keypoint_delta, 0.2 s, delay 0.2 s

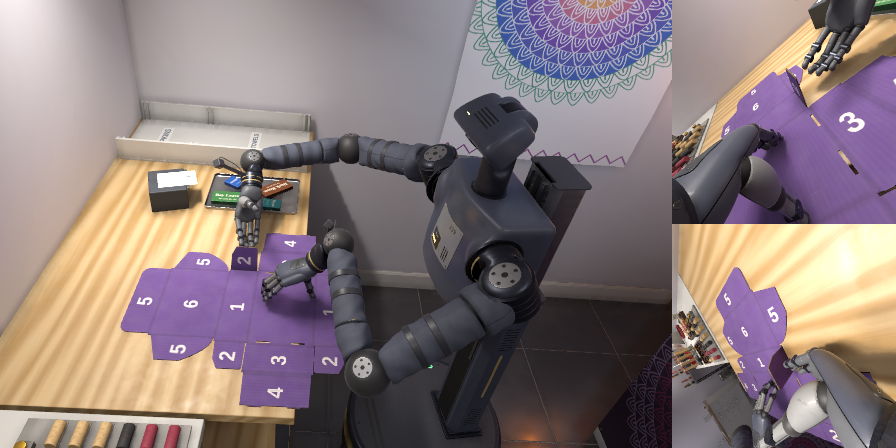R -157 880 1060, 31 -9 -95, -31 93 -19, 96, tips 15 -12 123, 21 102 125, 4 106 125, -13 107 122, -28 104 102. L -33 968 910, -3 100 0, 100 3 1, 96, tips 15 12 123, 21 -106 124, 4 -106 125, -13 -107 122, -28 -104 102. Base. Camera 1834, 6 62 78, 100 -9 0

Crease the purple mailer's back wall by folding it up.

R490513496495477513504474492t500500500i501503499m500500500 L513501499475509500477487500t503498501i500500500m500501501
